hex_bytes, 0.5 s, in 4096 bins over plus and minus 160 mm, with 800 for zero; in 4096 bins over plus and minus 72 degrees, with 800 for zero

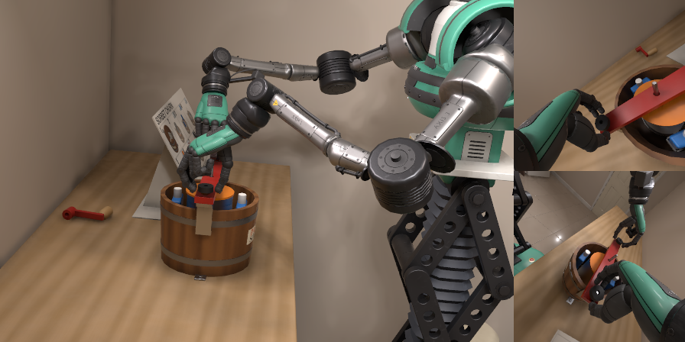R -56 434 1549, 0 100 1, 5 1 -100, 35, tips 15 22 124, 24 72 125, 6 72 125, -10 41 62, -22 40 57. L -65 435 1302, 0 100 2, 100 0 -2, 36, tips 15 -22 124, 24 -72 126, 7 -72 125, -10 -40 64, -22 -40 56. Base. Camera 645, 2 29 96, 100 -8 0

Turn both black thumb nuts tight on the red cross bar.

7F97FB7FF7FF7F8588A1480080080080080080080080080080180381C7FE7FE80F8028027F68077FA584A0E80080080080080080080080080080180680D7FD80181C800800800
